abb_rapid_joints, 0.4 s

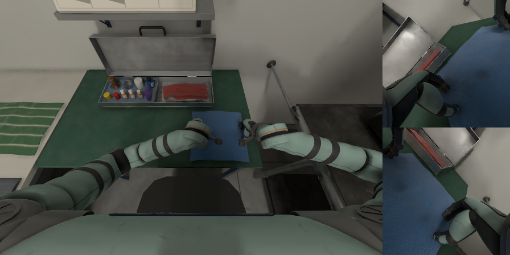R joints 27 67 -49 137 45 -89 101, 381 -230 22, 0 1 -100, 100 0 0, 36, tips 13 15 105, 18 64 105, 3 64 106. L joints 39 11 -58 113 45 -131 116, 386 -29 21, 0 0 -100, -100 0 0, 35, tips 13 -15 105, 18 -63 105, 3 -63 106. Torso joints 237. Base. Head 0 54. Camera 131 -1 543, 47 0 -88, 0 -100 0
T_ROB_R: MoveAbsJ [27.5,67.3,-49.4,137.0,45.2,-88.8,101.1], vmax, fine, tool0;
T_ROB_R: g_MoveTo 36.1;
T_ROB_R: Set_thumb [12.7,15.0,104.5];
T_ROB_R: Set_index [18.0,63.7,105.4];
T_ROB_R: Set_middle [3.4,63.8,105.6];
T_ROB_L: MoveAbsJ [38.8,10.7,-57.8,113.0,44.9,-131.3,116.1], vmax, fine, tool0;
T_ROB_L: g_MoveTo 35.3;
T_ROB_L: Set_thumb [13.2,-15.0,104.5];
T_ROB_L: Set_index [17.8,-62.9,105.3];
T_ROB_L: Set_middle [3.2,-62.9,105.5];
Set_torso [236.9];
Set_base [0.0,0.0,0.0];
Set_head [0.1,54.4];

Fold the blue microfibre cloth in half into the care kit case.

T_ROB_R: MoveAbsJ [27.1,67.0,-49.7,136.5,44.4,-88.4,100.9], vmax, fine, tool0;
T_ROB_R: g_MoveTo 35.8;
T_ROB_R: Set_thumb [12.6,15.4,104.5];
T_ROB_R: Set_index [18.1,64.2,105.4];
T_ROB_R: Set_middle [3.3,63.7,105.7];
T_ROB_L: MoveAbsJ [39.5,11.4,-58.8,112.6,45.2,-130.4,116.9], vmax, fine, tool0;
T_ROB_L: g_MoveTo 35.5;
T_ROB_L: Set_thumb [13.1,-15.3,104.5];
T_ROB_L: Set_index [17.8,-62.8,105.4];
T_ROB_L: Set_middle [3.2,-62.8,105.6];
